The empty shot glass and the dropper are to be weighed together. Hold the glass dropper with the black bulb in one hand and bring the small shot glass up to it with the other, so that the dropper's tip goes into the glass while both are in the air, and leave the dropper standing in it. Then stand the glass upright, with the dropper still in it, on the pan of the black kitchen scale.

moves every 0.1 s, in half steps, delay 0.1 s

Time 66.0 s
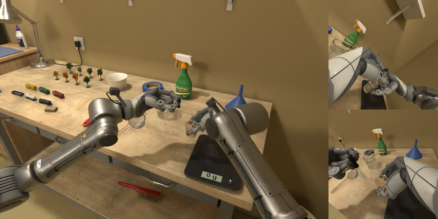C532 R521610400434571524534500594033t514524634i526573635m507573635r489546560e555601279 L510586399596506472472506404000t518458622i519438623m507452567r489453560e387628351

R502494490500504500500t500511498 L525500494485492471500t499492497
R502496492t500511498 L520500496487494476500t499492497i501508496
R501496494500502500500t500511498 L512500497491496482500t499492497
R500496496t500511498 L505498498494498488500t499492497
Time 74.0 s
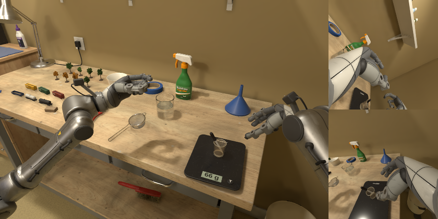C532 R561595380439570536551500586058t513514634i525587636m507588635r489543571e570590255 L487570405595478479478500402012t516469623i518429624m507453580r489457571e377633346

done
